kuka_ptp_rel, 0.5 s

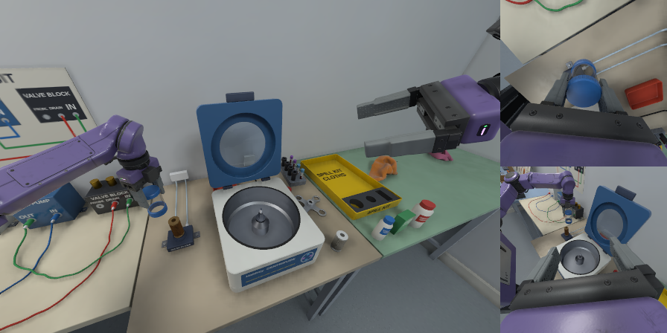R joints 163 79 65 109 -10 -79 163, 404 -220 443, 40 82 -41, 91 -31 28, 94. L joints 119 53 75 91 64 123 63, 524 287 176, 0 1 -100, 93 -36 -1, 54. Torso joints 670. Base. Camera 138 -4 553, 82 -3 -57, -4 -100 0

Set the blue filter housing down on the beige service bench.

L: PTP_REL {A1 -2.95, A2 0.85, A3 -3.07, A4 -4.00, A5 1.15, A6 -6.35, A7 -20.92}
L: GRIP(44.1)
